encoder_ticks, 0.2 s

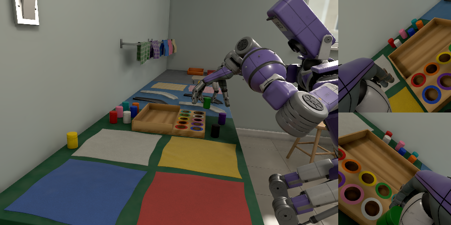R joints 126 30 -78 113 58 -88 69, 547 -14 101, -1 0 -100, 98 19 -1, 27, tips 15 25 124, 21 68 125, 4 68 125, -12 62 122. L joints 107 64 -42 126 69 -98 50, 503 247 160, 0 0 -100, -100 0 0, 96, tips 15 12 123, 21 -106 124, 4 -106 125, -12 -107 122. Torso joints 236. Base. Camera 420 1153 385, 25 -92 -29, -96 -27 6
3477,2391,1165,3332,2712,1043,2828,27,15,25,124,21,68,125,4,68,125,-12,62,122,3267,2777,1574,3480,2829,937,2619,96,15,12,123,21,-106,124,4,-106,125,-12,-107,122,236,0,0,2048

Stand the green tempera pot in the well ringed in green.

3483,2332,1155,3209,2700,1083,2777,12,16,38,121,20,60,123,4,63,123,-12,62,122,3266,2777,1574,3479,2829,939,2619,96,15,12,123,21,-106,124,4,-106,125,-12,-107,122,237,0,0,2048
